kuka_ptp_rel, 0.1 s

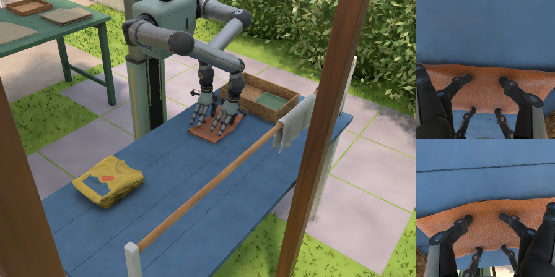R joints 104 16 -127 88 -63 19 -109, 538 -125 804, -10 -5 -99, -1 -100 5, 49, tips 0 -34 145, 23 103 129, 0 33 147, -23 103 129. L joints 98 -11 -111 93 -66 0 103, 427 -133 803, 12 -4 -99, 1 100 -4, 50, tips 0 34 145, 23 -103 129, 0 -33 147, -23 -103 129. Torso joints 665. Base. Camera 1360 -1441 1908, -46 65 -61, 80 60 3

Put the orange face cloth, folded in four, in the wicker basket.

R: GRIP(49.9)
R: SET_thumb({thumb_x 0.0, thumb_y 1.0, thumb_z -0.3})
R: SET_middle({middle_x 0.0, middle_y -1.0, middle_z 0.0})
L: GRIP(49.9)
L: SET_middle({middle_x 0.0, middle_y 1.2, middle_z -0.1})
